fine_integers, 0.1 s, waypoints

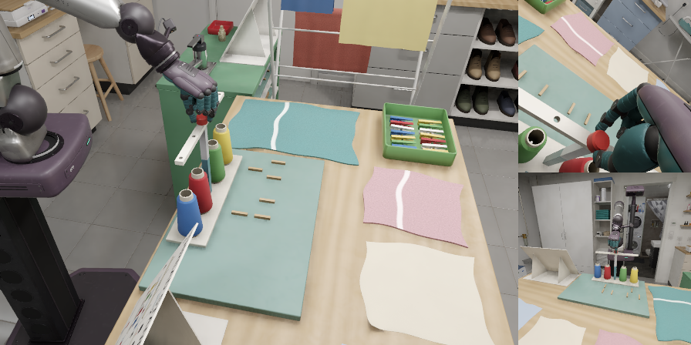R 489 -32 1138, 2 -1 -100, 98 -20 2, 9, tips 9 29 125, 19 61 126, 7 45 70, -10 41 63, -22 41 56. Base. Camera 621 -857 1637, 0 78 -62, 100 1 1
48877,-3183,113799,24178,19793,193,924,886,2888,12476,1926,6143,12586,693,4481,6957,-986,4082,6286,-2150,4062,5629,0,0,0

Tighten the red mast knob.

48812,-3200,113891,24229,19768,232,1595,1570,2417,12486,1531,6847,12592,693,4477,6879,-988,4082,6301,-2090,4068,5541,3,-9,-2
